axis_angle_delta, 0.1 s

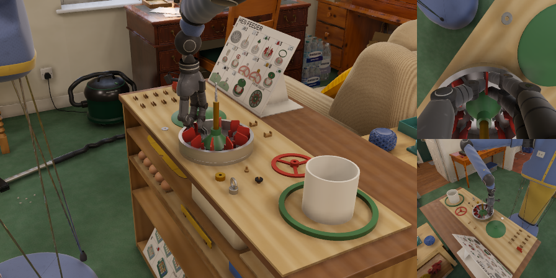R 592 -201 72, 4 2 -100, 80 60 5, 0, tips 0 -11 176, 15 10 178, -15 11 178. Base. Camera 66 -1439 706, 38 81 -46, 90 -43 -1

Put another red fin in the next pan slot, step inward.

position: 0.0 0.0 0.1; rotation: 0.62 0.14 0.77 0.1; gripper: 0.3; thumb: 0.0 -0.2 0.0; index: 0.0 0.2 0.0; middle: 0.0 0.2 0.0
base: 0.0 0.0 0.0
